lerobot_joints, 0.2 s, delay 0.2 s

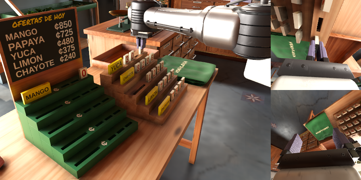R joints 122 63 -96 130 -65 98 -113, 359 -269 429, 0 0 -100, 0 100 0, 94. L joints 86 4 -95 47 91 -83 -24, 671 31 202, 0 0 -100, 92 39 0, 10. Torso joints 466. Camera -179 747 573, 68 -54 -49, -62 -78 1
{"right_j1.pos": 121.8, "right_j2.pos": 63.1, "right_j3.pos": -96.4, "right_j4.pos": 129.5, "right_j5.pos": -64.9, "right_j6.pos": 97.8, "right_j7.pos": -112.7, "right_grip.pos": 100, "left_j1.pos": 85.8, "left_j2.pos": 4.0, "left_j3.pos": -95.1, "left_j4.pos": 47.1, "left_j5.pos": 90.7, "left_j6.pos": -83.2, "left_j7.pos": -23.6, "left_grip.pos": 10, "t1.pos": 465.5}

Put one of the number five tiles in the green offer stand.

{"right_j1.pos": 121.8, "right_j2.pos": 63.0, "right_j3.pos": -96.4, "right_j4.pos": 129.5, "right_j5.pos": -64.9, "right_j6.pos": 97.7, "right_j7.pos": -112.7, "right_grip.pos": 100, "left_j1.pos": 86.7, "left_j2.pos": 4.2, "left_j3.pos": -94.6, "left_j4.pos": 47.6, "left_j5.pos": 90.9, "left_j6.pos": -84.2, "left_j7.pos": -23.4, "left_grip.pos": 0, "t1.pos": 465.6}
